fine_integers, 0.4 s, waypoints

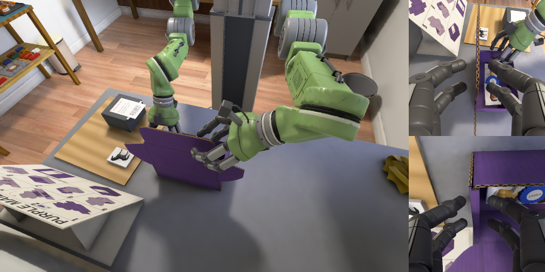R 577 -105 70, 41 2 -91, -4 100 0, 29, tips 19 -22 147, 18 23 146, -18 22 147, -18 -23 147. L 657 70 257, 1 -77 -64, -100 -4 3, 29, tips 18 22 146, 18 -23 146, -18 -23 146, -18 23 146. Base. Camera 896 163 645, -55 -21 -81, -30 95 -4
57711,-10465,7021,-524,27229,129,2855,1860,-2191,14666,1842,2264,14635,-1842,2233,14653,-1842,-2255,14687,65730,6988,25653,17460,-16509,7808,2886,1838,2233,14644,1842,-2253,14646,-1842,-2251,14610,-1842,2264,14644,0,0,0

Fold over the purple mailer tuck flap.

57735,-10462,7018,-521,27229,133,1395,1860,-1309,14664,1842,1589,14636,-1842,1386,14656,-1842,-1248,14689,65757,6993,25665,17461,-16506,7810,1306,1838,1369,14644,1842,-1425,14649,-1842,-1589,14610,-1842,1436,14646,-23,24,0
